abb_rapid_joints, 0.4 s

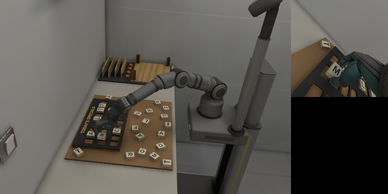R joints -26 61 11 51 -43 43 57, 635 284 73, 0 -1 -100, 100 -5 0, 34, tips 13 14 104, 17 61 105, 3 61 105. Torso joints 575. Base. Camera 394 1312 939, 3 -86 -52, -100 -7 6
MoveAbsJ [-25.5,60.9,10.8,51.2,-42.9,42.9,56.6], vmax, fine, tool0;
g_MoveTo 34.0;
Set_thumb [12.9,14.5,104.2];
Set_index [17.5,61.0,105.3];
Set_middle [3.2,61.1,105.0];
Set_torso [574.5];
Set_base [0.0,0.0,0.0];

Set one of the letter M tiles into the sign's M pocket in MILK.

MoveAbsJ [-24.9,63.5,11.3,50.3,-43.0,39.6,54.3], vmax, fine, tool0;
g_MoveTo 19.5;
Set_thumb [15.5,42.8,95.4];
Set_index [17.6,41.3,99.9];
Set_middle [3.6,50.7,101.7];
Set_base [0.1,0.1,0.0];
